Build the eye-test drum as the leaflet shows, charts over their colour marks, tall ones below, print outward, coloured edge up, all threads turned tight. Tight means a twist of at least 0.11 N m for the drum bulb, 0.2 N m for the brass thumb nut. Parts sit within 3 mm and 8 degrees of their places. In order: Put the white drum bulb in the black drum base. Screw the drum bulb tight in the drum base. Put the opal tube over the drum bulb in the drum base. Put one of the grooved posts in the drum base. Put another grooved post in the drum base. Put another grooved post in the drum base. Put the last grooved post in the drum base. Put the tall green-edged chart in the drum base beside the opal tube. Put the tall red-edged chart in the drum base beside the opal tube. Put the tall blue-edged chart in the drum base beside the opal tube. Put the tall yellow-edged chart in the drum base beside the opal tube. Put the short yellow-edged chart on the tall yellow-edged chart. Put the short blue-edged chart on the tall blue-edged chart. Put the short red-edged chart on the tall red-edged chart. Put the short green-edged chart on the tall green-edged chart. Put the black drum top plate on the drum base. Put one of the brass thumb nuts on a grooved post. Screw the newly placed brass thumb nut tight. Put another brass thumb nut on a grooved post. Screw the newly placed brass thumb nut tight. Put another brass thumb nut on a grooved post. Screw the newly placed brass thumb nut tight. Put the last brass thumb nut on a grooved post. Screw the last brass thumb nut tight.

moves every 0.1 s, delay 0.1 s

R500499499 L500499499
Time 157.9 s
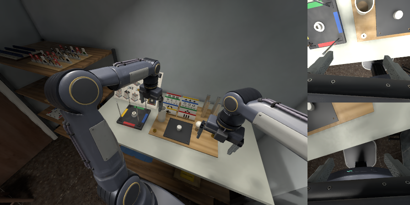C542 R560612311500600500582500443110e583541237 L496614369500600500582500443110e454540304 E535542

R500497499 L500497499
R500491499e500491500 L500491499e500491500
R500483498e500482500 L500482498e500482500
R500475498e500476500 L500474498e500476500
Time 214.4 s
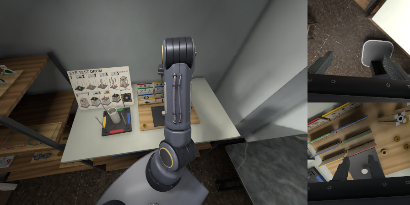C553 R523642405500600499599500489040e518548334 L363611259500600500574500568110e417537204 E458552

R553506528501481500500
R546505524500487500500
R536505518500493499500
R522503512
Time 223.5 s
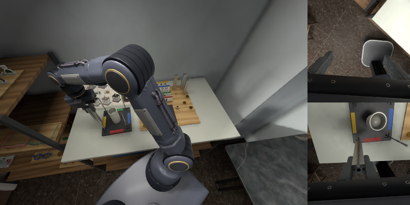C553 R419629334501600499598500518022e487542304 L363611259500600500574500568110e417537204 E458552

R502545500
R501544500
R501538499
R502532499
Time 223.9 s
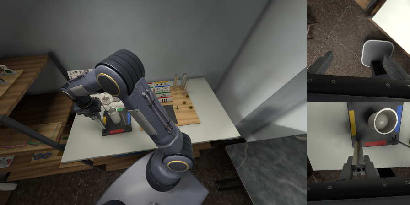C553 R419647334501600500598499518022e481546307 L363611259500600500574500568110e417537204 E458552

R502521499
R502513500
R501506500
hold
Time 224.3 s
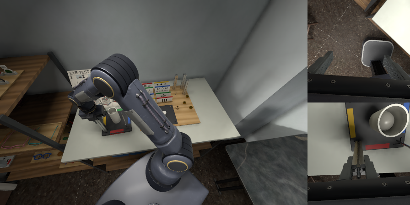C553 R419655334500600500598500518022e476549308 L363611259500600500574500568110e417537204 E458552

hold
R501499500
hold
hold
hold
R501499500500500500516
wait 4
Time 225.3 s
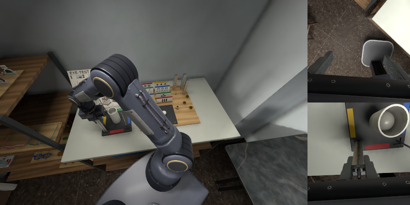C553 R419655334501600499598499518025e476549308 L363611259500600500574500568110e417537204 E458552

hold
R502495499
R502482499
R501469500
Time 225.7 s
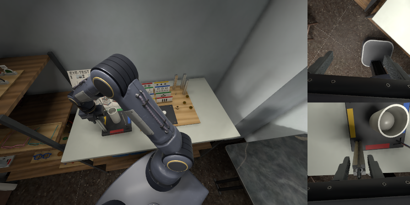C553 R419655334501600500598499518038e476549308 L363611259500600500574500568110e417537204 E458552

R501462500
R503462501
R508470505
R517480513500500500503
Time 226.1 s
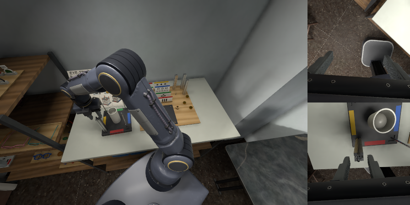C553 R419641334500600500598500518038e482545306 L363611259500600500574500568110e417537204 E458552

R529488523
R538494530
R544499534
R545502535
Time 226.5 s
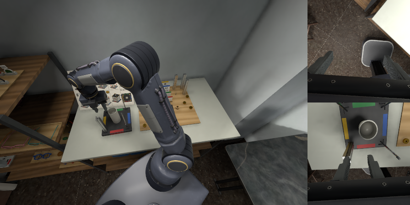C553 R429635342500600500598500518040e491541309 L363611259501600500574500568110e417537204 E458552

R547503536
R546503536
R546503536500501500500
R546504536
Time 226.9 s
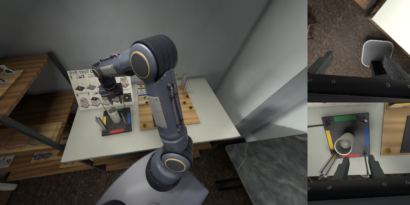C553 R448636357500600499598500518041e501540314 L363611259501600500574500568110e417537204 E458552

R546503536
R546503536
R546503536501501500500
R545503535
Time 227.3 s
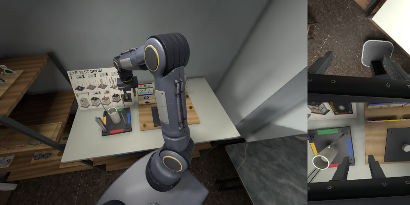C553 R466638372500600499598500518041e509540319 L363611259500600500574500568110e417537204 E458552

R546503536
R545503536
R544504534500501500500
R546503535
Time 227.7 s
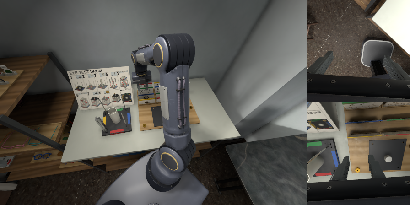C553 R484640387500600500599500517041e513543325 L363611259500600500574500568110e417537204 E458552

R545503535
R545503535
R545504535501501500500
R545504535
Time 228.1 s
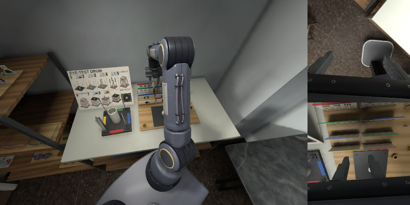C553 R503641402500600499599500516041e517548333 L363611259500600500574500568110e417537204 E458552

R545503536
R544503535
R546503535
R545503534
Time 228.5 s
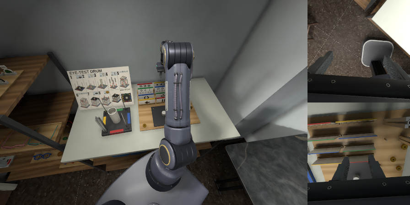C553 R521643417500600500599500515041e521557343 L363611259500600500574500568110e417537204 E458552

R544503534501501500500
R540503532
R533502526
R523501518
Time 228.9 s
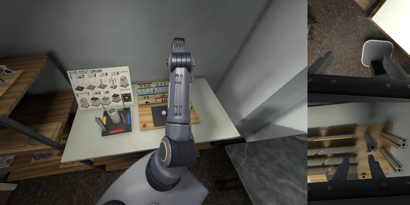C553 R539644431499600500599501514041e528573354 L363611259500600500574500568110e416537204 E458552

R512500508
hold
hold
R499498499500500499500
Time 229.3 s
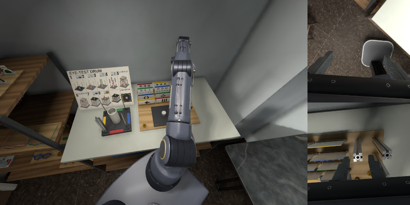C553 R545645436499600500599501515041e532582358 L363611259500600500574500568110e416537204 E458552

hold
R500499499
hold
hold
hold
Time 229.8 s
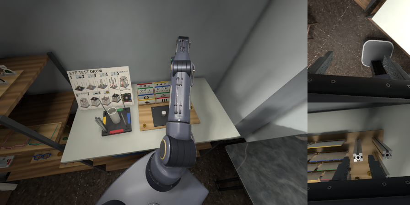C553 R545645436500600500599500515041e531582359 L363611259500600500574500568110e416537204 E458552

R499499497
hold
R499498497
hold
hold
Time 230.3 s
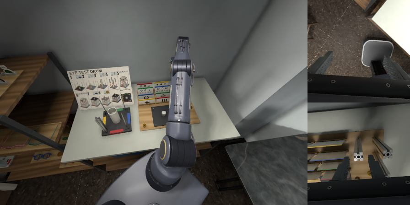C553 R545645436500600500599500515041e531581358 L363611259500600500574500568110e416537204 E458552

R500507499
R500516498
R500524498
R500524498
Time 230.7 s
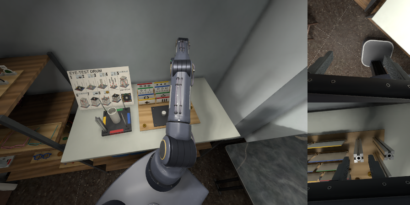C553 R545648435500600500599500514041e531582359 L363611259500600500574500568110e416537204 E458552

R500522498
R500516498500500500472
R500509498
R500504499
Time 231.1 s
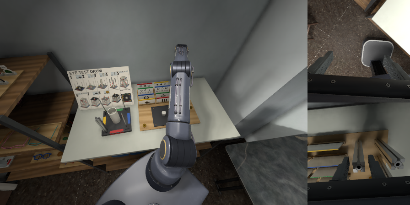C553 R545657435500600500599500515041e531584359 L363611259500600500574500568110e416537204 E458552

R500501499
hold
hold
hold
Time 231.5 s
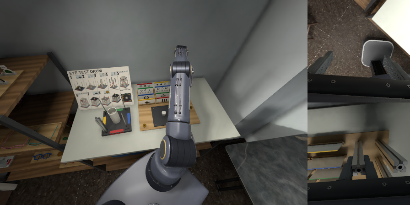C553 R545659435500600500599500515022e531585360 L363611259500600500574500568110e416537204 E458552

hold
hold
R500484498
R500469498
R500457499
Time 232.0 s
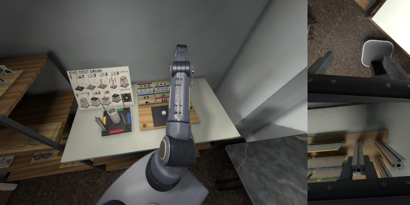C553 R544655435500600499599500515022e531584359 L363611259500600500574500568110e416537203 E458552

R498457497
R488459492
R475463486
R462467480
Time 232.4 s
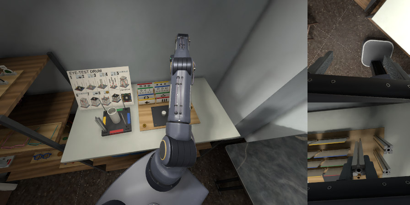C553 R541639433500600500599500514022e530578357 L363611259500600500574500568110e416537203 E458552

R455473476
R451478473e476464475
R450483473500499500500
R449485473
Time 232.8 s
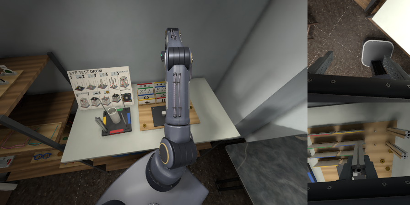C553 R523629424500600500599500515022e522562348 L363611259500600500574500568110e417537204 E458552

R449486473
R450486473
R450486473500499501500
R450487473
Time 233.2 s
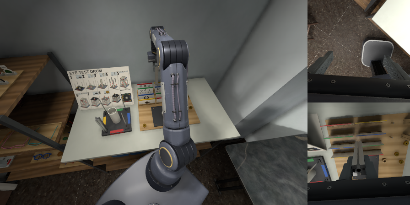C553 R502623414501600500599499515022e515552338 L363611259500600500574500568110e417537204 E458552

R450487473
R450487473
R449486473
R450486474499499500500
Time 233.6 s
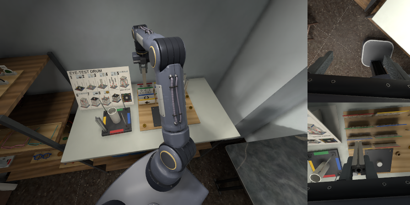C553 R481618403500600500599500516022e510547331 L363611259500600500574500568110e417537204 E458552

R450486473
R449486473
R449487472
R449487473500499501500
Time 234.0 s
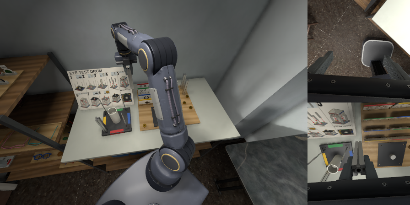C553 R460613392501600500599500517022e503546327 L363611259500600500574500568110e417537204 E458552

R450487474
R449486474500499500500
R450487474
R450488473
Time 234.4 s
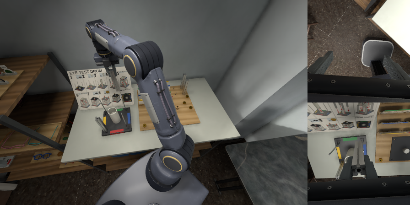C553 R439608382501600500598499518022e493548324 L363611259500600500574500568110e417537204 E458552

R451488473
R454492475
R460498479500499501500
R472506485
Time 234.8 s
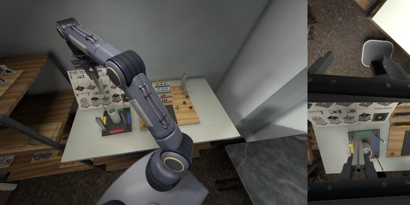C553 R419604371501600500598499518022e480554322 L363611259500600500574500568110e417537204 E458552

R484511491
R495509496
hold
hold
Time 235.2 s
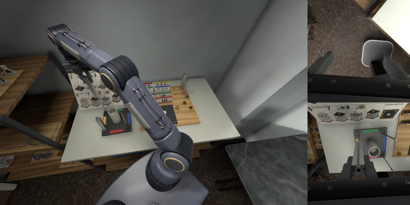C553 R412608368500600500598500519022e474557321 L363611259500600500574500568110e417537204 E458552

hold
R501499500
hold
R501500500
R502502499
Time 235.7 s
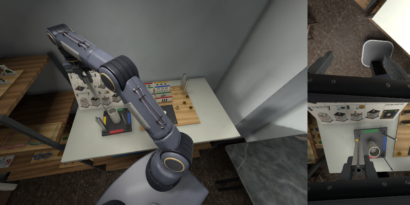C553 R412608368500600500598500519022e474557321 L363611259500600500574500568110e417537204 E458552

R502503499
R502503499
R502503500
R502504500
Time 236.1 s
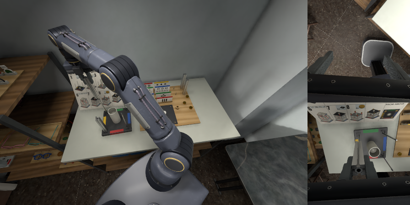C553 R412609368500600500598500519022e475557321 L363611259500600500574500568110e417537204 E458552

R502504499
R502504498501500500500
R502504496502500501500
R502503496502500501500
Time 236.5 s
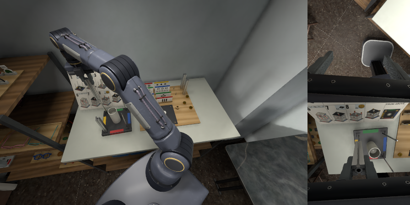C553 R413611368500600500598500519022e475556320 L363611259500600500574500568110e417537204 E458552

R502503496502500501500
R501504497
R501505498
R501505498
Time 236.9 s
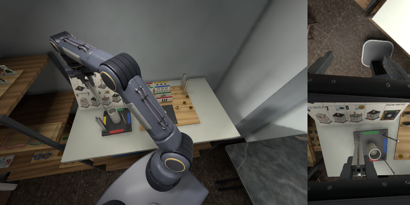C553 R413613367500600504598500519022e476554318 L363611259500600500574500568110e417537204 E458552

R501505498
hold
hold
R501501499
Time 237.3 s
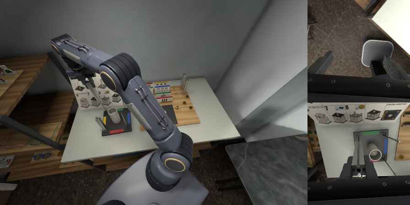C553 R413615367500600504598500519022e476554318 L363611259500600500574500568110e417537204 E458552

R501509501497500500500
R500518504495500500500
R500529503
R500537501
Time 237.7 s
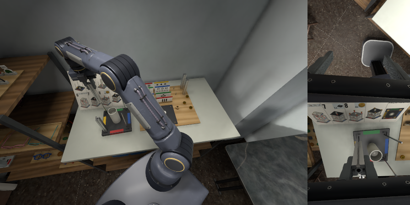C553 R412620368500600500598500519022e475556320 L363611259500600500574500568110e417537204 E458552

R501542499e492507501
R501544499e491509502
R501546499
R500545500
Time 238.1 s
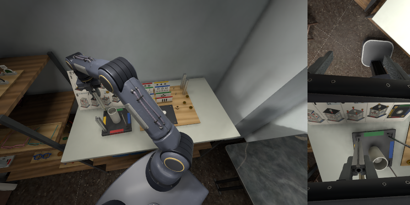C553 R412638368500600500598500519022e473559321 L363611259500600500574500568110e417537204 E458552

R500537500
R500531499
R501521499
R501513499
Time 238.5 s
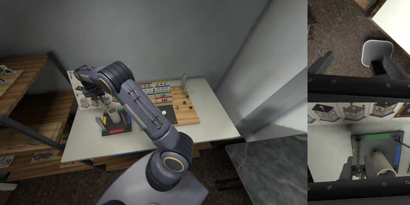C553 R412653368500600499598500519022e470564323 L363611259500600500574500568110e417537204 E458552

R500505499
hold
hold
R501499500
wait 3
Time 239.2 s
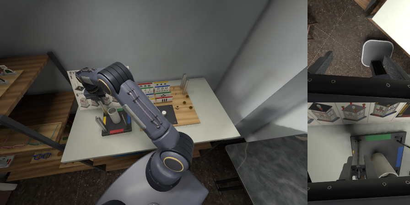C553 R413656368500600499598500519022e469565324 L363611259500600500574500568110e417537204 E458552

hold
hold
hold
hold
R501499500500500500516
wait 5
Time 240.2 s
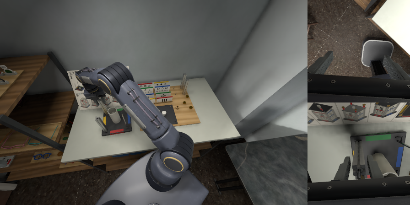C553 R412656368500600499598500519038e469565324 L363611259500600500574500568110e417537204 E458552

R502497499
R501485499
R501471499
R500462499
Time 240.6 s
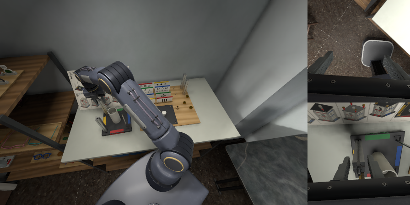C553 R412652368500600499598500519038e470564323 L363611259500600500574500568110e417537204 E458552

R502462500
R508468502
R517477505500500500503
R532486510
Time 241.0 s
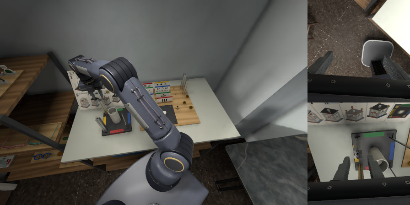C553 R414638369500600499598500519038e473559322 L363611259501600500574500568110e417537204 E458552

R544492515
R552498518
R554502518500501500500
R555503518
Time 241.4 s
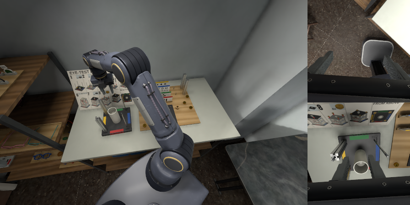C553 R432636375500600499598500519041e484552323 L363611259501600500574500568110e417537204 E458552

R555503518
R555503518
R554503518
R554503518500501500500
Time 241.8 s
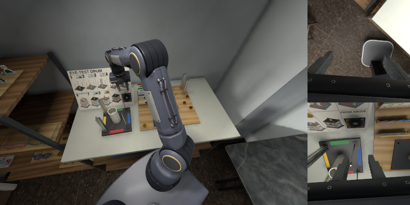C553 R454637382500600500598500518041e496547325 L363611259501600500574500568110e417537204 E458552

R555503518
R556503518
R555503518
R554503518
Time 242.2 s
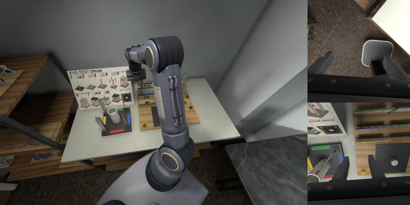C553 R476639390500600499599501517041e507545327 L363611259500600500574500568110e417537204 E458552

R554503518501501499500
R555503518
R556503518500501500500
R555503518
